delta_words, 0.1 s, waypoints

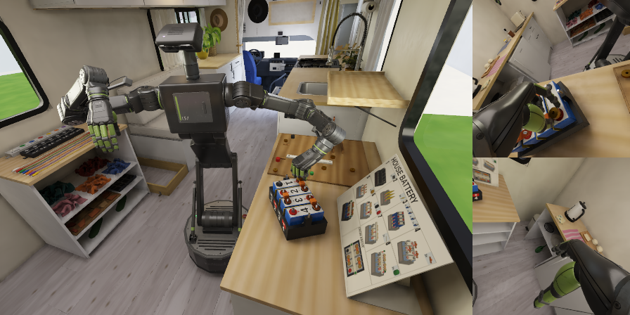R -446 344 658, -1 100 0, 32 0 -95, 96, tips 15 -12 123, 21 106 124, 4 106 125, -13 107 122, -28 104 102. L 231 591 703, 0 100 -1, 99 0 17, 4, tips 1 -33 124, 31 -59 125, 7 -44 69, -10 -42 62, -21 -40 56. Base. Camera 726, -4 56 83, 100 7 0

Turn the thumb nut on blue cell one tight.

R right 0 tipaway 0t500500500 L right 0 tipaway 0 open 9t508507500i492493500m500500499r500500500l500500500 B500500500
